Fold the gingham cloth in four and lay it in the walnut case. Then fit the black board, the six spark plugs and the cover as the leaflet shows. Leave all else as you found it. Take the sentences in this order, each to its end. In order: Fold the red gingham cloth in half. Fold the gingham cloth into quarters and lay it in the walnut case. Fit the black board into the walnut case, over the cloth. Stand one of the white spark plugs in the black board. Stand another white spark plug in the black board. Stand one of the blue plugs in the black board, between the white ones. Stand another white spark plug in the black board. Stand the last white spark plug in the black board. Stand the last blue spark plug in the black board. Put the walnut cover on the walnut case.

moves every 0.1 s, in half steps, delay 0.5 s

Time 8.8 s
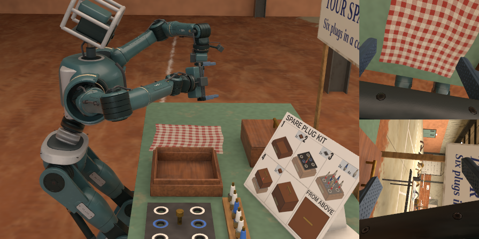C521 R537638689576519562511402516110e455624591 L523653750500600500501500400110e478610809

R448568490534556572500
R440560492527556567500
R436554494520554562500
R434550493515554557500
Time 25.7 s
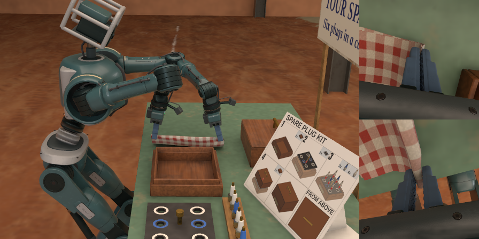C521 R475704708486599502493501400011e492619639 L544703703527596498493500400002e497640772

R499508489498500501500 L499508489
hold
R500500500
hold
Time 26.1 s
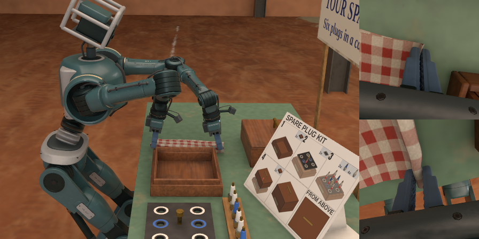C521 R475709701486599502493501400011e491621634 L543708696528596498493500400002e497643764

hold
R500500500500500500515 L500500500500500500524
hold
hold
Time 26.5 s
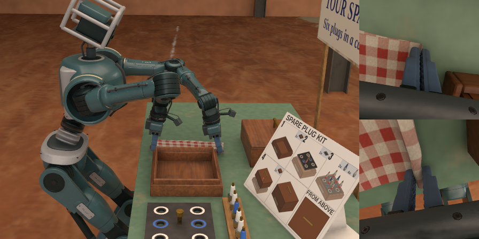C521 R475710700485599501493500400011e491622633 L543709695527596498493500400002e496644763

hold
hold
hold
hold
hold
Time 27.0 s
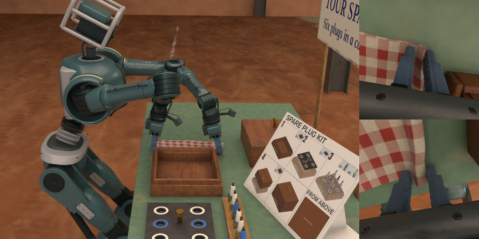C521 R475710700485599501493500400026e491622633 L543709695527596498493500400024e496644763

R500498500 L500498500
R501488497 L501488497
R501476493499500498500 L500474496
R498464492501498497500 L498462492
R499454494 L498454492
R504440498500496500500e481468485 L500444500
R508434503501490497530e479462490 L498436510500506500530
